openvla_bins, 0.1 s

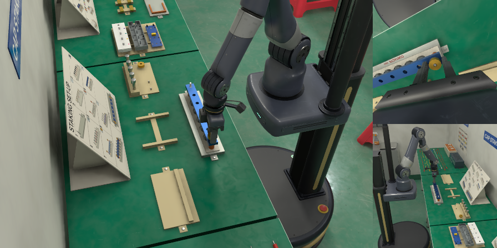R 86 37 1438, -1 71 71, 15 70 -70, 37. Base. Camera 1925, 0 -71 -71

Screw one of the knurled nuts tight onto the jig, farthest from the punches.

128 128 128 128 128 128 0 128 128 128
